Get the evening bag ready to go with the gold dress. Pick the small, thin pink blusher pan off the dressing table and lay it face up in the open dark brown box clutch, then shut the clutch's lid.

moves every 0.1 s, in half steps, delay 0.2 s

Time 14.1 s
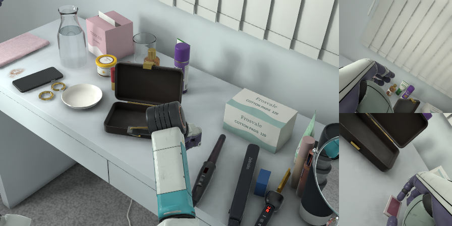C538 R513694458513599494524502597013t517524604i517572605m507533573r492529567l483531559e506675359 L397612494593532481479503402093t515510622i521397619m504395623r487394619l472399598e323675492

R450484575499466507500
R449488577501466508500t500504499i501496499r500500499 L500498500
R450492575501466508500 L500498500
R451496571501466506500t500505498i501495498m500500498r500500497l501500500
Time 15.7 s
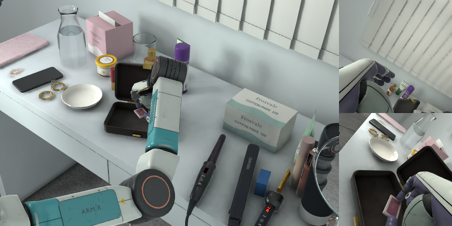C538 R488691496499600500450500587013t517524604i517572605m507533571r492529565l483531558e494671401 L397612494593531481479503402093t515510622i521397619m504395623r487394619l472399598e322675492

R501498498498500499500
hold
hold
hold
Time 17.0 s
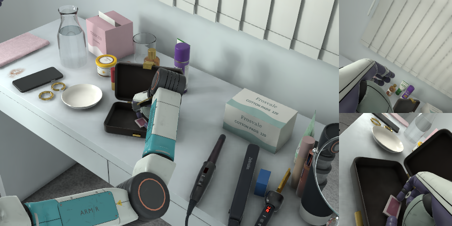C538 R489703499500600499450500587013t517524605i517572605m507533575r492529568l483530561e491675402 L397612494593531481479503402093t515510622i521397619m504395623r487394619l472399598e322675492

R500498500t500501500i500499500l500500501
R500496500t500499500i500501500m500500499r500501500l501500500
R500494500m500500499r500500501l500500499
R500490500t500499500i500502500r500499500l501500500
R500486500502502501500t499496501i499504500m500501505r499500503l500500502
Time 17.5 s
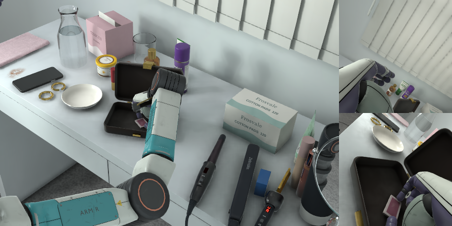C538 R489702499500600499450500587014t517524605i517572605m507533575r492529569l483530561e491675402 L397612494593531481479503402093t515510622i521397619m504395623r487394619l472399598e322675492

R502478501508504509500t499495502i499505500m500502508r499501506e509498489
R502472504515508517500t499496501m500503508l499501508
R502474507519510521500m500502507r500502505
R503478510523512523500r500501504l499502507
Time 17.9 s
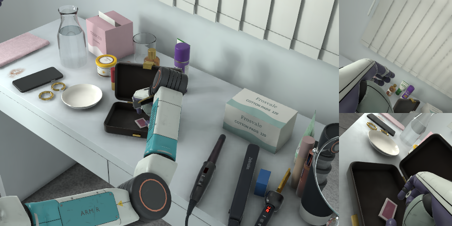C538 R489699499495600504452494588020t517520606i516576605m507534581r492530573l483530562e492674402 L397612494593531481479503402093t515510622i521397619m504395623r487394619l472399598e322675492

R506480512524512524500
R507480513524512524500m499501501l500501502
R508480516523512526500l500501501
R506480515523512526500
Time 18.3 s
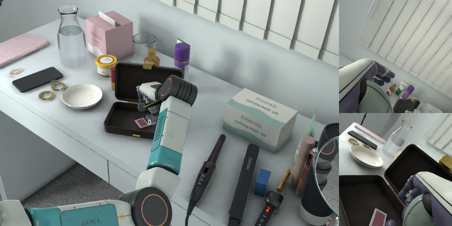C538 R489694502480595522463472588023t516519606i516577605m507536586r491531578l482532570e493679397 L397612493593531481479503402093t515510622i521397619m504395623r487394619l472399598e322675492

R502480514524512524500
R499480514524512524500
R497476513521512522500
R494474511518510519500
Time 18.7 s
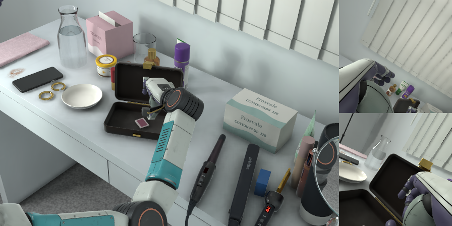C538 R490689507465584541479450584023t516519606i516578605m506536586r491531578l482533570e491686395 L397612494593532481479503402093t515510622i521397619m504395623r487394619l472399598e322675492

R492472507514508514500
R495470503508504509500
R498468503505502507500
R498466503505502504500
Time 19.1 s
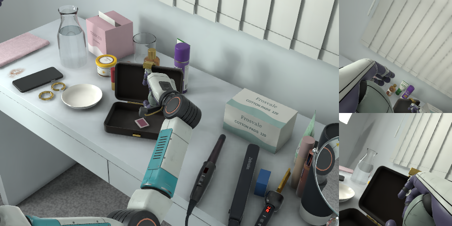C538 R488683509459574553491438578023t516519606i516577605m506536586r491531578l482533570e488691394 L397612494593531481479503402093t515510622i521397619m504395623r487394619l472399598e322675492

R498482503
hold
hold
hold
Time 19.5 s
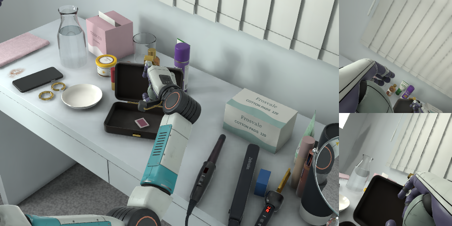C538 R488678510457571556494436577023t516519606i516577605m506536586r491531578l482533570e488690395 L397612494593531481479503402093t515510622i521397619m504395623r487394619l472399598e322675492

R521484493493506502500
R540468488485512503500t500498501i500502500
R539454493480518499500t499494503i499505505
R530450504477520500500t499491508i499508509
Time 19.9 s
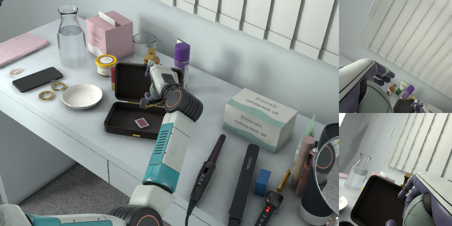C538 R491676509458573554497439579023t516519606i516578605m506536586r491531578l482533570e489689395 L397612494593531481479503402093t515510622i521397619m504395623r487394619l472399598e322675492

R526456513474520500500t499490512i499510514
R524468521473520502500t500493511i500505512
R512484533475522503500
R502500540475522503500t500498503i500501502
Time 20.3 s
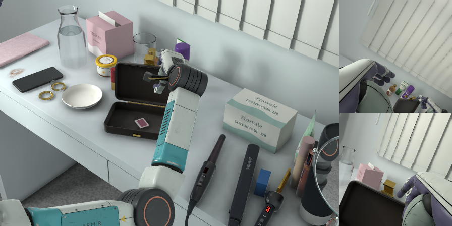C538 R498667510465582546510455589039t515509616i515588618m506536586r491531578l482533570e494677397 L397612493593531481479503402093t515510622i521397619m504395623r487394619l472399598e322675492

R495516529475518503500
R490524513478516503500
R486520489486514502500t500499500e506502489
R482508468494510501500
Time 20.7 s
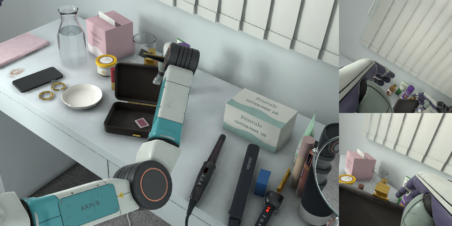C538 R499668517468589534524473593042t515506621i515589622m506536586r491531578l482533570e492667405 L397612494593531481479503402093t515510622i521397619m504395623r487394619l472399598e322675492

R483496454500506500500
R481488449503502500500
R480490448503500500500
R480494448503498500500
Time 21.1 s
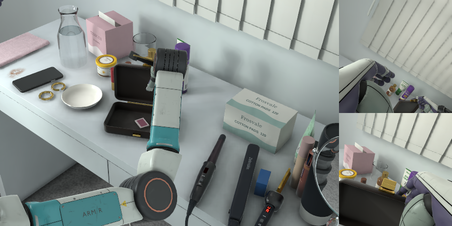C538 R495669509470590533531477592044t515505621i515591621m506536586r491531578l482533570e495670400 L397612494593531481479503402093t515510622i521397619m504395623r487394619l472399598e323675492

R480500448504498498500
R480506451506498499500
R486514460510496497500
R491524470515494497500
